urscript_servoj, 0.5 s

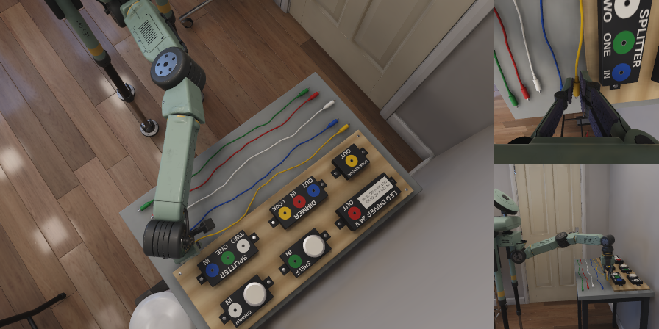R joints 0 110 108 45 65 93 -125, 857 -242 66, 1 4 -100, 99 -13 1, 11. Torso joints 571. Base. Camera 983 -157 1011, -21 16 -96, 60 80 0
servoj([-0.0007, 1.9238, 1.8889, 0.7901, 1.1394, 1.6259, -2.1795])
rq_move(232)
set_torso([0.571])
set_base([0.000, 0.000, 0.0000])

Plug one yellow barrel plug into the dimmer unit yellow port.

servoj([-0.0963, 2.0663, 1.9420, 1.0433, 1.4330, 1.6402, -1.7834])
rq_move(255)
set_base([0.000, 0.000, 0.0001])
